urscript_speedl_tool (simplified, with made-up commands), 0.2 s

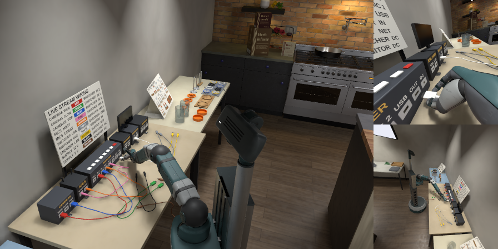R -375 1145 1629, -76 61 23, 31 3 95, 7, tips 15 31 124, 15 62 125, 7 45 62. Base. Camera 2043, 2 48 88, 100 -3 0

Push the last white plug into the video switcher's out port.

speedl(in_tool([0.000, 0.000, 0.000, 0.00, 0.00, 0.00]), a=5)
rq_move(255)
set_thumb([0.000, 0.000, 0.000])
set_index([0.000, 0.000, 0.000])
set_middle([0.000, 0.000, 0.000])
set_base([0.000, 0.000, 0.00])
